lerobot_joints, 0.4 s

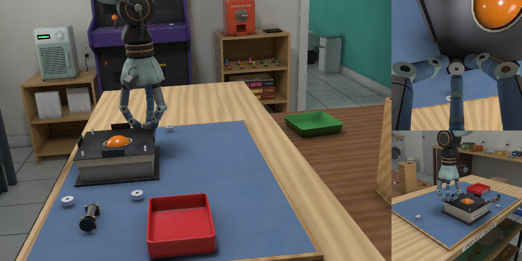R joints -10 30 91 -1 51 -127, 515 96 86, -1 1 -100, -73 68 1, 25, tips 0 -20 147, 18 10 147, -17 10 147. Torso joints 256. Base. Camera 583 -799 388, 4 94 -35, 100 -7 -6
{"j1.pos": -10.1, "j2.pos": 30.1, "j3.pos": 90.7, "j4.pos": -1.2, "j5.pos": 50.8, "j6.pos": -126.5, "grip.pos": 17, "thumb_x.pos": 0.0, "thumb_y.pos": -20.2, "thumb_z.pos": 146.7, "index_x.pos": 18.1, "index_y.pos": 9.8, "index_z.pos": 147.2, "middle_x.pos": -17.4, "middle_y.pos": 10.1, "middle_z.pos": 147.4, "t1.pos": 256.2, "forward.pos": 0.0, "left.pos": 0.0, "turn_left.pos": 0.0}

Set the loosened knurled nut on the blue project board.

{"j1.pos": -10.2, "j2.pos": 30.1, "j3.pos": 90.6, "j4.pos": -1.6, "j5.pos": 50.9, "j6.pos": -77.7, "grip.pos": 19, "thumb_x.pos": 0.0, "thumb_y.pos": -20.8, "thumb_z.pos": 146.7, "index_x.pos": 18.7, "index_y.pos": 10.3, "index_z.pos": 146.2, "middle_x.pos": -18.1, "middle_y.pos": 10.4, "middle_z.pos": 146.4, "t1.pos": 256.2, "forward.pos": -0.1, "left.pos": -0.2, "turn_left.pos": 0.0}
